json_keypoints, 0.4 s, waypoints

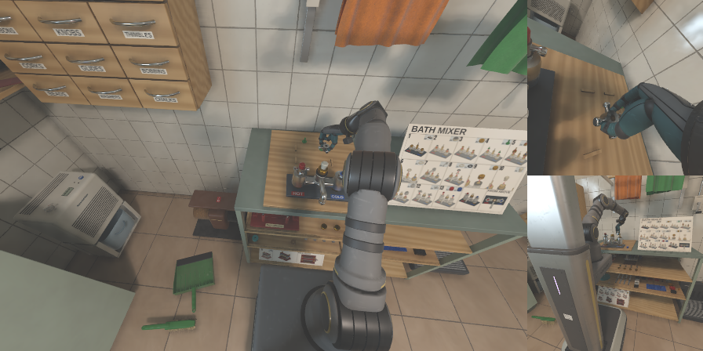R 613 -26 886, -1 0 -100, 69 73 -1, 12, tips 13 21 104, 14 53 105, 5 38 53. Base. Camera 16 166 1405, 63 6 -77, 9 -100 0
{"arm": {"points": [613.8, -25.3, 1006.1, 601.8, -37.3, 886.3, 623.4, -14.3, 886.0], "thumb": [12.6, 20.9, 104.3], "index": [13.9, 52.6, 105.5], "middle": [5.3, 37.7, 52.7]}, "base": [0.0, 0.0, 0.000]}

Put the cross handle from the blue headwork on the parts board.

{"arm": {"points": [646.5, -12.7, 935.4, 639.4, -20.3, 815.4, 653.1, -5.8, 815.3], "thumb": [14.6, 36.9, 100.3], "index": [15.6, 37.5, 99.7], "middle": [5.3, 37.7, 52.6]}, "base": [0.1, 0.1, 0.000]}
